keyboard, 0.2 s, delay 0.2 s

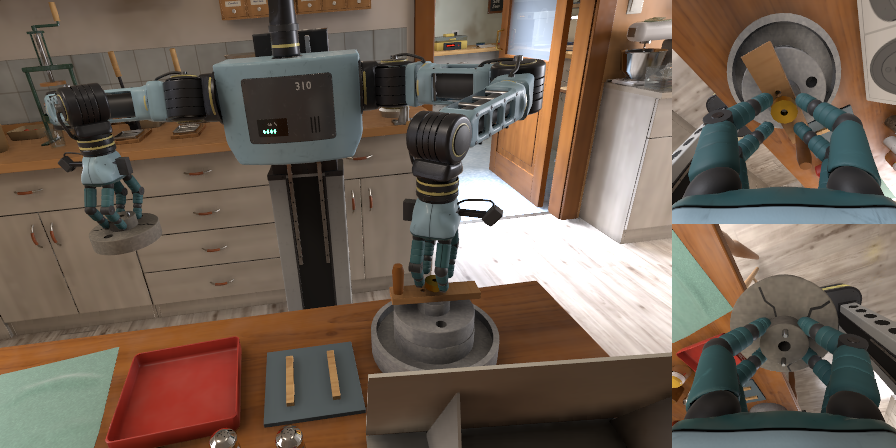R -450 325 767, 0 100 0, 18 0 98, 26, tips 19 -21 130, 19 22 131, -19 25 131, -19 -24 131. L 129 376 575, 0 100 0, -41 0 -91, 23, tips 18 20 131, 19 -19 131, -19 -20 131, -19 19 131. Base. Camera 1288, -3 43 90, 100 7 0

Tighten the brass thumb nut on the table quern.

R> x15 middle 0 0 1 L> f7 q23 x1
